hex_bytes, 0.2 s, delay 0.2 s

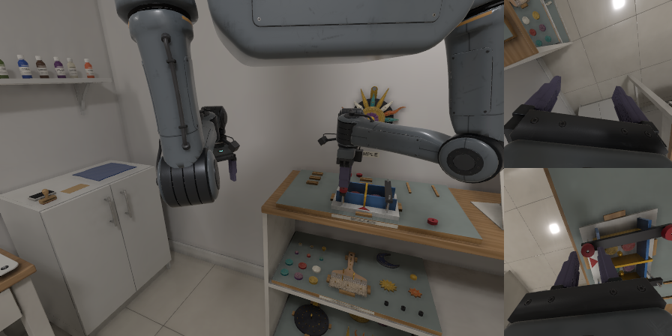R 303 331 771, 0 100 0, 49 0 87, 35. L -121 307 759, 0 100 0, -82 0 -57, 94. Base. Camera 456, -1 33 94, 100 4 0

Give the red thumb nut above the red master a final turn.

800800800800800800A038008008008008008000008B3934800
